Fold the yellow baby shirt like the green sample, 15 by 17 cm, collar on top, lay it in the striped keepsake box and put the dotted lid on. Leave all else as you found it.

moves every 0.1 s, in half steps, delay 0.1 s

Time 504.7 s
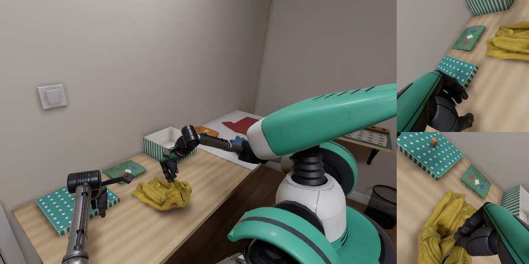C523 R476627423511599492419513557000t513543624i522549625m504551626r487547621l472549609e560608452 L426630383500600500537500407027t515474624i521433625m504432625r487433622l472430609e467593283

hold
R500498500
hold
hold
hold
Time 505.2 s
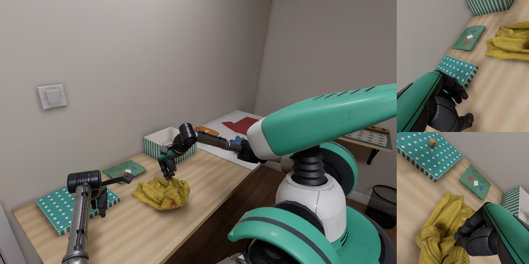C523 R474626424511599491419514557000t513543624i522549625m504551626r487547621l472549609e559607452 L426630382500600500537500407027t515474624i521433625m504432625r487433622l472430609e467593283

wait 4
R495500503
R491500506
R484500511498500498500
R479500515
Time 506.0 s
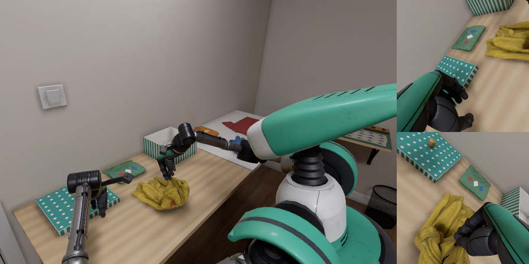C523 R473626425511599491419514557000t513543624i522549625m504551626r487547621l472549609e559607451 L426630382500600500537500407027t515474624i521433625m504432625r487433622l472430609e467593283

R472500519496500497500
R470500523496500497500
R467502525497500495500
R467502525
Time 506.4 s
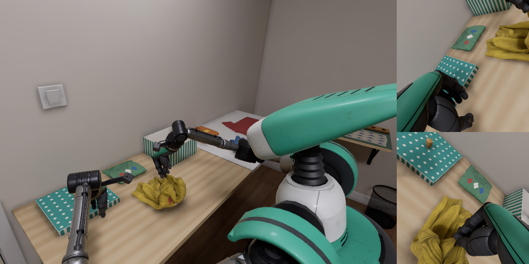C523 R468626429514598489420518557000t513543624i522549625m504551626r487547621l472549609e556605449 L426630382500600500537500407027t515474624i521433625m504432625r487433622l472430609e467593283

R470502523498500498500
R472502521498500498500
R474506520496498497500
R476510518
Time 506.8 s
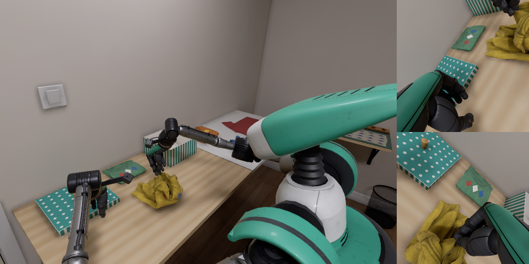C523 R461627434517598487420521556000t513543624i522549625m504551626r487547621l472549609e552602446 L426630382500600500537500407027t515474624i521433625m504432625r487433622l472430609e467593283

R476514518498498498500
R477516516498498498500
R481514513
R488510508
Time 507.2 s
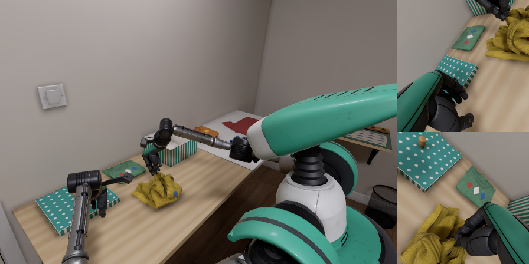C523 R457630438519597485420524554000t513543624i522549625m504551626r487547621l472549609e549601443 L426630382500600500537500407027t515474624i521433625m504432625r487433622l472430609e467593283

R495504505500500500500
hold
hold
hold
hold
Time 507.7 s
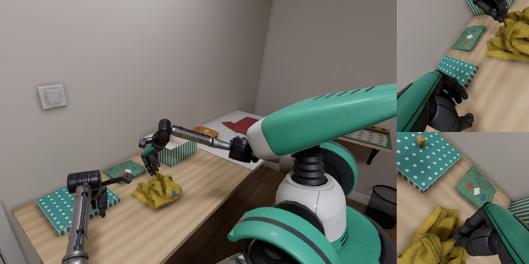C523 R455631439519597485420524554000t513543624i522549625m504551626r487547621l472549609e548601442 L426630382500600500537500407027t515474624i521433625m504432625r487433622l472430609e467593283

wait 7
R505494497
R507490493500500502500
R514484490502500502500e512496514
R521480485504502503500
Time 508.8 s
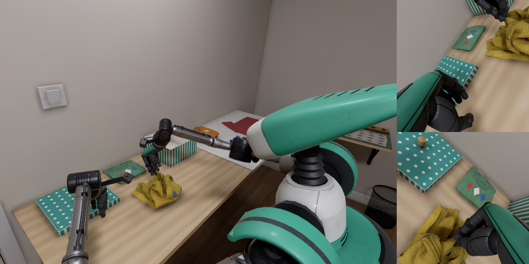C523 R456630438518597485419523554000t513543624i522549625m504551626r487547621l472549609e549601443 L426630382500600500537500407027t515474624i521433625m504432625r487433622l472430609e467593283

R525476482503502505500
R528478479503502505500
R530482479503502505500
R530486479503500505500
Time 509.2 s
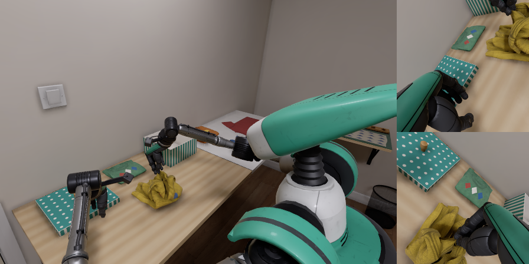C523 R461626434515598488419519556000t513543624i522549625m504551626r487547621l472549609e552601447 L426630382500600500537500407027t515474624i521433625m504432625r487433622l472430609e467593283

R530492477503500505500
R533498475504500503500
R535500474504500503500
R537500472503500505500
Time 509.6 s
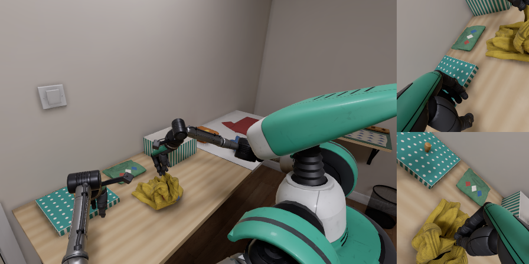C523 R468625429512599491419515557000t513543624i522548625m504551626r487547621l472549609e556604450 L426630382500600500537500407027t515474624i521433625m504432625r487433622l472430609e467593283

R540498470503500505500
R540498470504500503500
R538500470504500503500e516504511
R535502472503500505500
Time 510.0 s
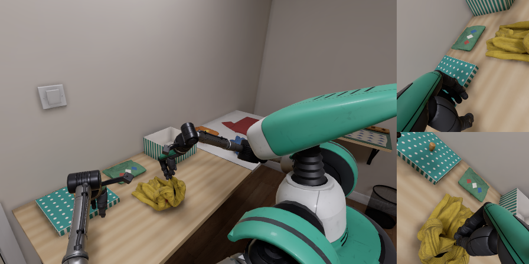C523 R476624423508599493419511557000t513543624i522548625m504551626r487547621l472549609e560607452 L426630382500600500537500407027t515474624i521433625m504432625r487433622l472430609e467593283

R535504474503500505500
R535510474504500503500
R535518472504500503500
R535526472503500505500
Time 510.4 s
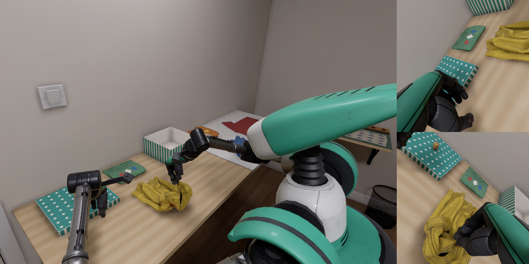C523 R483626418505600496418506558000t513543624i522548625m504551626r487547621l472549609e563609454 L426630382500600500537500407027t515474624i521433625m504432625r487433622l472430609e467593283

R535532474503502505500
R533534475503502505500
R528532477504502503500
R524530480504500503500
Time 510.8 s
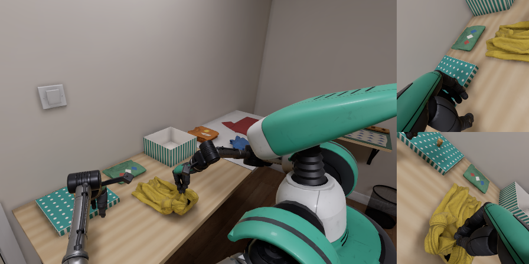C523 R489632413501600498419502558000t513543624i522548625m504551626r487547621l472549609e567613454 L426630382500600500537500407027t515474624i521433625m504432625r487433622l472430609e467593283

R519522485
R514514490
R507506495500502500500
hold
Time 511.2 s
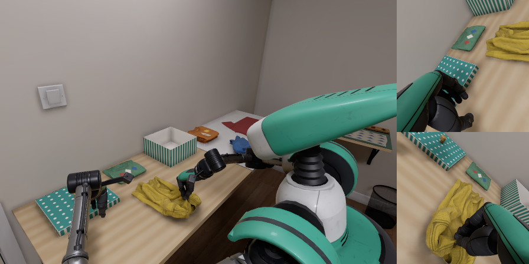C523 R493637409500600500419500558000t513543624i522548625m504551626r487547621l472549609e569616454 L426630382500600500537500407027t515474624i521433625m504432625r487433622l472430609e467593283

hold
hold
hold
R502504498
R505512497
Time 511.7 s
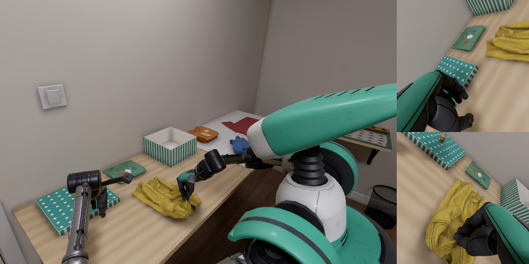C523 R493637409500600500419500559000t513543624i522548625m504551626r487547621l472549609e569617454 L426630382500600500537500407027t515474624i521433625m504432625r487433622l472430609e467593283

R509520494
R512526492502500500500
R514532490e511508504
R514536490
